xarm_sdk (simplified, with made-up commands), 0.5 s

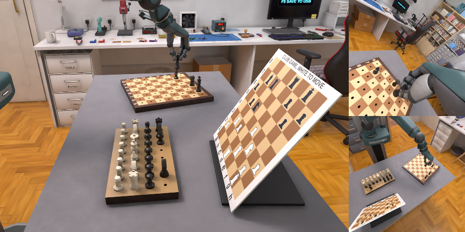R 675 354 998, -1 -1 -100, 88 48 -1, 6, tips 15 36 125, 24 58 125, 7 56 125. Camera 675 -660 1274, -1 89 -46, 100 1 0
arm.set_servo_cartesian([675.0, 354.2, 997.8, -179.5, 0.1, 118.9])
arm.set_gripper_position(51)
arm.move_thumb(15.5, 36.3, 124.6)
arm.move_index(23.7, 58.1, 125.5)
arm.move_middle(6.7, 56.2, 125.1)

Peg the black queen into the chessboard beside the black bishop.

arm.set_servo_cartesian([681.7, 437.6, 948.7, -180.0, -0.1, 123.8])
arm.set_gripper_position(0)
arm.move_thumb(15.5, 41.5, 123.0)
arm.move_index(22.9, 54.5, 124.4)
arm.move_middle(6.6, 53.8, 124.1)
